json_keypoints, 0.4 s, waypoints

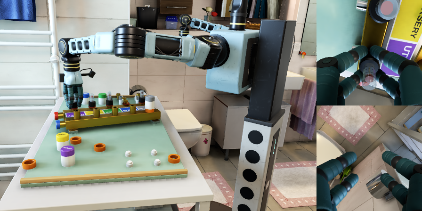R 473 -308 188, 0 0 -100, -1 100 0, 34, tips 18 -25 131, 19 25 131, -19 25 131, -19 -24 131. L 514 456 85, 0 0 -100, -93 38 0, 1, tips 19 8 132, 19 -10 131, -19 -9 131, -19 11 132. Base. Camera -353 1134 432, 54 -79 -31, -82 -57 4
{"right": {"points": [472.7, -308.6, 308.1, 473.3, -335.3, 188.0, 472.8, -281.6, 188.1], "thumb": [18.3, -24.7, 130.7], "index": [18.6, 25.2, 131.2], "middle": [-18.6, 24.6, 130.9], "ring": [-18.6, -24.5, 130.9]}, "left": {"points": [513.9, 456.4, 205.1, 504.3, 460.5, 85.1, 524.2, 452.4, 85.1], "thumb": [18.8, 8.1, 131.5], "index": [18.6, -9.5, 131.4], "middle": [-18.6, -9.2, 131.5], "ring": [-18.6, 10.8, 131.8]}, "base": [0.0, 0.0, 0.000]}

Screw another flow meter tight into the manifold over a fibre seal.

{"right": {"points": [473.0, -308.6, 307.8, 473.6, -335.1, 187.8, 473.1, -281.7, 187.9], "thumb": [18.4, -25.0, 130.7], "index": [18.6, 24.9, 131.1], "middle": [-18.6, 24.5, 131.0], "ring": [-18.6, -24.3, 131.0]}, "left": {"points": [514.2, 456.6, 205.2, 510.3, 465.4, 85.2, 518.3, 446.9, 85.3], "thumb": [18.9, -24.5, 108.6], "index": [18.6, 35.1, 93.7], "middle": [-18.6, 34.9, 93.4], "ring": [-18.6, -35.0, 93.6]}}
